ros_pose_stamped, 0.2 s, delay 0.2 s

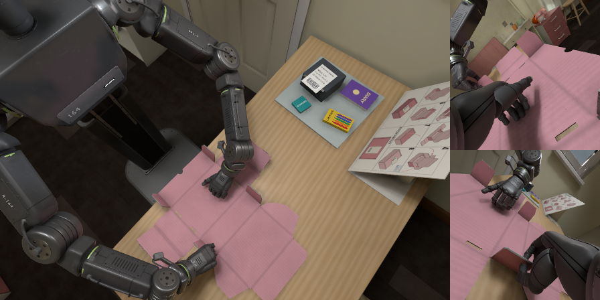R 582 -108 828, 1 8 -100, 19 98 8, 0, tips 14 30 90, 16 42 91, 5 39 53, -9 36 47, -18 35 43. L 458 77 785, 2 -5 -100, -1 100 -5, 0, tips 56 -75 72, 19 -48 96, 4 -44 97, -10 -45 97, -25 -44 85. Base. Camera 656 -3 1669, -30 21 -93, 73 67 -8
right_pose: {position: {x: 0.5817, y: -0.1075, z: 0.8281}, orientation: {x: 0.098, y: 0.994, z: 0.039, w: 0.003}}
right_gripper: {position: 0.0000}
right_thumb: {thumb_x: 0.0143, thumb_y: 0.0296, thumb_z: 0.0903}
right_index: {index_x: 0.0163, index_y: 0.0416, index_z: 0.0910}
right_middle: {middle_x: 0.0053, middle_y: 0.0386, middle_z: 0.0530}
right_ring: {ring_x: -0.0085, ring_y: 0.0356, ring_z: 0.0471}
right_little: {little_x: -0.0181, little_y: 0.0347, little_z: 0.0432}
left_pose: {position: {x: 0.4580, y: 0.0769, z: 0.7853}, orientation: {x: -0.005, y: 1.000, z: -0.025, w: 0.008}}
left_gripper: {position: 0.0000}
left_thumb: {thumb_x: 0.0562, thumb_y: -0.0749, thumb_z: 0.0723}
left_index: {index_x: 0.0188, index_y: -0.0479, index_z: 0.0962}
left_middle: {middle_x: 0.0042, middle_y: -0.0436, middle_z: 0.0969}
left_ring: {ring_x: -0.0099, ring_y: -0.0451, ring_z: 0.0968}
left_little: {little_x: -0.0250, little_y: -0.0439, little_z: 0.0851}
base: {forward: 0.0000, left: 0.0000, turn_left: 0.000}

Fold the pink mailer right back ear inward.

right_pose: {position: {x: 0.5701, y: -0.1080, z: 0.8357}, orientation: {x: 0.098, y: 0.994, z: 0.038, w: 0.003}}
right_thumb: {thumb_x: 0.0163, thumb_y: 0.0450, thumb_z: 0.0817}
right_index: {index_x: 0.0195, index_y: 0.0286, index_z: 0.0812}
right_middle: {middle_x: 0.0053, middle_y: 0.0386, middle_z: 0.0527}
right_ring: {ring_x: -0.0088, ring_y: 0.0351, ring_z: 0.0477}
right_little: {little_x: -0.0176, little_y: 0.0339, little_z: 0.0436}
left_pose: {position: {x: 0.4539, y: 0.0788, z: 0.7739}, orientation: {x: -0.004, y: 1.000, z: -0.020, w: -0.001}}
left_thumb: {thumb_x: 0.0564, thumb_y: -0.0747, thumb_z: 0.0724}
left_index: {index_x: 0.0189, index_y: -0.0497, index_z: 0.0977}
left_middle: {middle_x: 0.0044, middle_y: -0.0518, middle_z: 0.1040}
left_ring: {ring_x: -0.0102, ring_y: -0.0473, ring_z: 0.0979}
left_little: {little_x: -0.0258, little_y: -0.0441, little_z: 0.0851}
base: {forward: -0.0001, left: -0.0001, turn_left: 0.000}
